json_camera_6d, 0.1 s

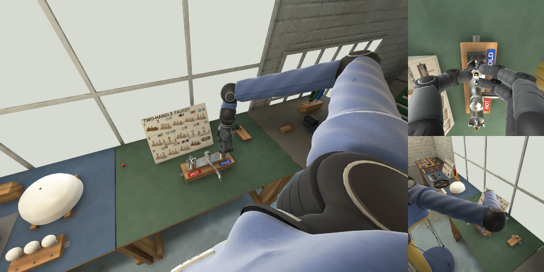R 114 71 936, 0 70 72, 31 68 -66, 9, tips 0 -18 159, 15 14 160, -15 14 160. Base. Camera 850, 0 -70 -71
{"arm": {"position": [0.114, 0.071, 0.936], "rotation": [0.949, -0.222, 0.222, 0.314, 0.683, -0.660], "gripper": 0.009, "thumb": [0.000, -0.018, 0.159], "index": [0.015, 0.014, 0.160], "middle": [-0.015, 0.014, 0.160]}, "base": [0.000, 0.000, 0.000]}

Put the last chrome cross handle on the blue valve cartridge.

{"arm": {"position": [0.114, 0.074, 0.939], "rotation": [0.949, -0.222, 0.223, 0.315, 0.683, -0.659], "gripper": 0.000, "thumb": [0.000, -0.013, 0.156], "index": [0.015, 0.011, 0.158], "middle": [-0.015, 0.010, 0.158]}, "base": [0.000, 0.000, 0.000]}
